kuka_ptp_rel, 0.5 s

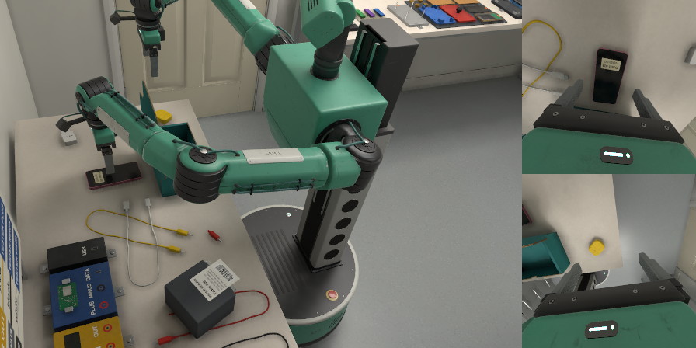R joints 135 70 -116 119 -69 98 -132, 450 -364 187, 0 0 -100, 0 -100 0, 110. L joints 99 3 -95 70 100 -89 69, 634 -85 81, -1 0 -100, 4 -100 0, 95. Torso joints 493. Base. Camera 672 893 979, -34 -63 -70, -92 36 12

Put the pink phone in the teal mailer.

L: PTP_REL {A1 -3.34, A2 0.03, A3 -1.28, A4 0.39, A5 -2.61, A6 2.51, A7 0.78}
